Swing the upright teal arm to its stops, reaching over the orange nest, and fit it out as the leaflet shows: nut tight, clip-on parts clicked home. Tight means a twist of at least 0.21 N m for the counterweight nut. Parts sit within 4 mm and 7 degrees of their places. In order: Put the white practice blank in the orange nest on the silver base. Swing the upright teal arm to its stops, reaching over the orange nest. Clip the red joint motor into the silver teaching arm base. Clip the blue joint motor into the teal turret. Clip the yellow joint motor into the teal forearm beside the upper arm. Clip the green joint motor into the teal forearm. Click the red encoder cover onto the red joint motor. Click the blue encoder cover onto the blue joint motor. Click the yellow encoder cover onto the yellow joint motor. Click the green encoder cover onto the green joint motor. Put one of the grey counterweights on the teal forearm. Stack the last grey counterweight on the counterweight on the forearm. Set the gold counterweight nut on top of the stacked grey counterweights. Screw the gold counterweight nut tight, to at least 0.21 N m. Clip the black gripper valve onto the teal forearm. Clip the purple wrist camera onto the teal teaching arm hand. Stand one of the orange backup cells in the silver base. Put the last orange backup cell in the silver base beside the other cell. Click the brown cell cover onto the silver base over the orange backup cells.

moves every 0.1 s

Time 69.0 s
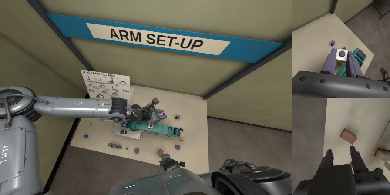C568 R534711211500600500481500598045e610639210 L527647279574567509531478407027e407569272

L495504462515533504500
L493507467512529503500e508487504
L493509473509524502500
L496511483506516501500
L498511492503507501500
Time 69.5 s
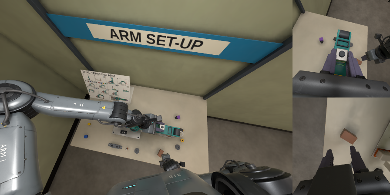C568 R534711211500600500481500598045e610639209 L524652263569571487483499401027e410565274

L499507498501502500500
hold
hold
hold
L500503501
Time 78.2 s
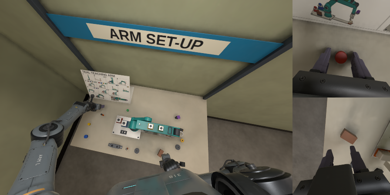C568 R534711211500600500481500598045e610639210 L388735321506595531598500481052e398612251

hold
hold
hold
hold
hold
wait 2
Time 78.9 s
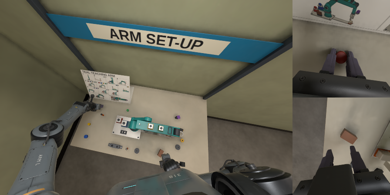C568 R534711211500600500481500598045e610639210 L388735321506595531598500481028e398612251

L500491500
L503480498500501500500
L513470491499505500500
L527464481499509500500e464467483
L541469472499513500500
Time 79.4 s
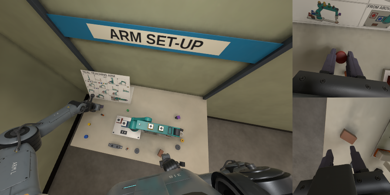C568 R534711211500600500481500598045e611639209 L397721315508595530596501472028e385600246

L550478466499515499500
L555485464499516499500
L555488464500517500500
L554492464500516500500
L552495464500515499500
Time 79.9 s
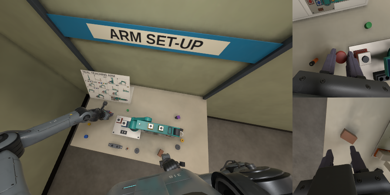C568 R534711211500600500481500598045e611639209 L423714298516595526585501447028e378593240

L546498468500513499500
L537502475500509499500
L523506485500505499500
L511509493e505505505
L504506497500501500500
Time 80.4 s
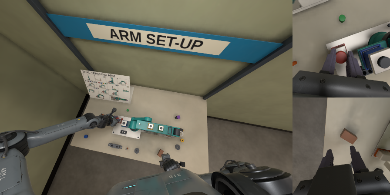C568 R534711211500600500481500598045e610639209 L440716286521595524576500435028e380596242

hold
hold
hold
L499505500
L499509500
L500509499
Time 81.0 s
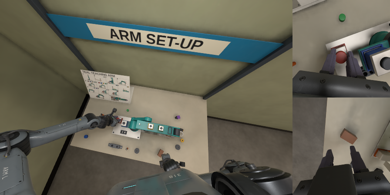C568 R534711211500600500481500598045e610639210 L440718286520595524575500434028e381597242

L500507500
L500507500
L500507500
L500505500
L500503500
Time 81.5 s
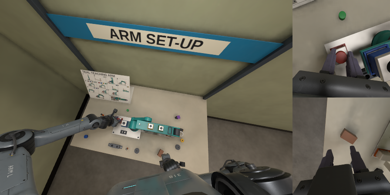C568 R534711211500600500481500598045e610639210 L440722286521595524575500434028e382599243

L500503500
L500505500
L500507500
L500509500
hold
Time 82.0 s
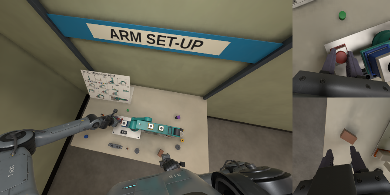C568 R534711211500600500481500598045e610639209 L440722286521595524575500434028e382599243

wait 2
L500506500
L500503500500500500500
L500502500
L500501500
L500500500
hold
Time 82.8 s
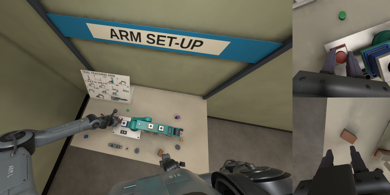C568 R534711211500600500481500598045e610639210 L440722286521595524575500434028e382599242

hold
L500499500
hold
hold
L500499500500500500515
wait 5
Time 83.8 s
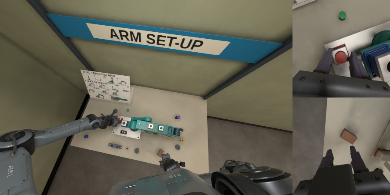C568 R534711211500600500481500598045e610639210 L440722286521595524575500434043e382599242

L499495500
L498487498
L486481492499498500509
L468482482496495501500
L452488475494492502500
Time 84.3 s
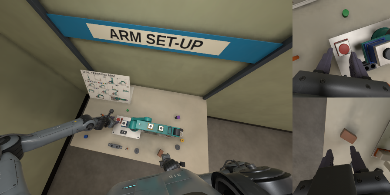C568 R534711211500600500481500598045e610639209 L433715282519596522578499437043e376593237

L444497472493489502500
L440504471492488502500
L439508471492487503500
L439510471492487504500
L440510471492487504500
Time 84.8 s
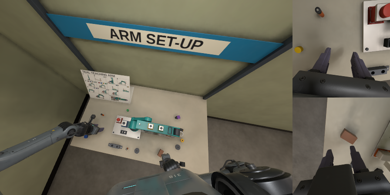C568 R534711211500600500481500598045e610639210 L400717266510599512590496457052e367588221

L441511472493487504500
L441514472493487505500
L447517475494489505500
L458520480496492503500
L472520487497494502500
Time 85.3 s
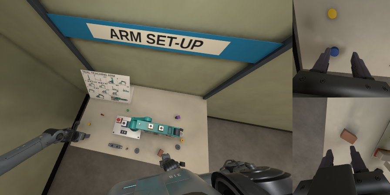C568 R534711211500600500481500598045e610639210 L371725252502600501598499478052e366589215

L487517494
L496511499500499501500
L499505500
hold
hold
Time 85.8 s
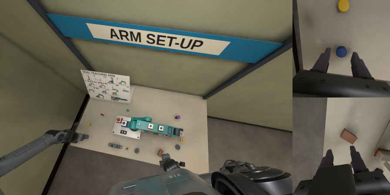C568 R534711211500600500481500598045e610639210 L367730250500600500598500481052e368593217

hold
L500503499
L500507498
L501511498
L501512499
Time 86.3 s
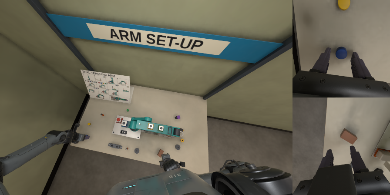C568 R534711211500600500481500598045e610639210 L367734250500600500598500481052e368595218

L500509500
L499505500
L500503500
hold
hold
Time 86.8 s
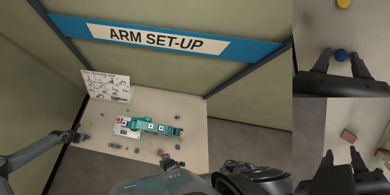C568 R534711211500600500481500598045e610639210 L367736250500600500598500481052e370597219

L499499501500500501465
hold
L500500500
hold
hold
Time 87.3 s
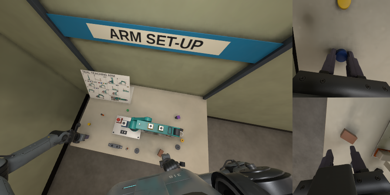C568 R534711211500600500481500598045e610639210 L367736250499600500598501481029e370597219

hold
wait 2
L500492500
L502481501
L512469503500502500500
L525463507499505499500
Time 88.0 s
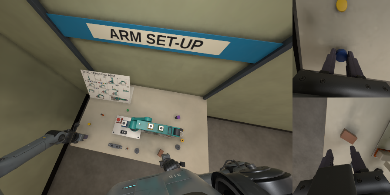C568 R534711211500600500481500598045e610639210 L369728251499600501598501480028e367591216

L539465512499507499500
L548471515500508500500e498487506
L553476515500509500500
L555479516499510500500
L555482516499510500500
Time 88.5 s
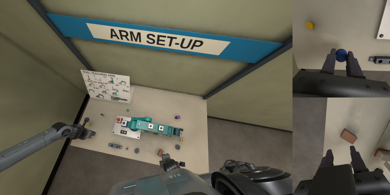C568 R534711211500600500481500598045e610639210 L395712258500600500593500464028e366585219

L556483517500510500500
L556483516500510500500
L555483516500510500500e517503537
L555483516500510499500e521501541
L555483516500510499500e525503541
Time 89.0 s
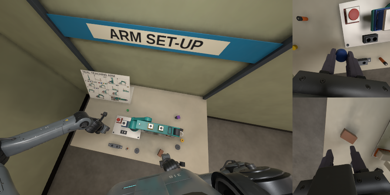C568 R534711211500600500481500598045e610639209 L426703267500600500585500447028e374587238

L555485516499509500500
L554487516499508500500
L548491514500507500500
L539496511500505500500
L524503506500503500500
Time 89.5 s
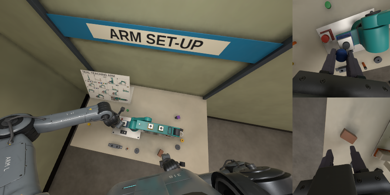C568 R534711211500600500481500598045e610639210 L452697275500600500576500435028e391590257

L511507503
L503506501
hold
hold
hold
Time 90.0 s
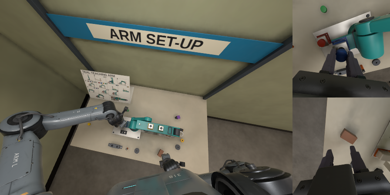C568 R534711211500600500481500598045e610639210 L456699276500600500576500435028e394592259

L500504499
L500507499
L500508499
L500507500
L500507501
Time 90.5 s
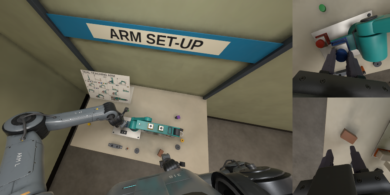C568 R534711211500600500481500598045e610639210 L456702275500600500576500435028e394594259

L500506501
L500505500
L500504500
L500503500
L500504499
L500506499
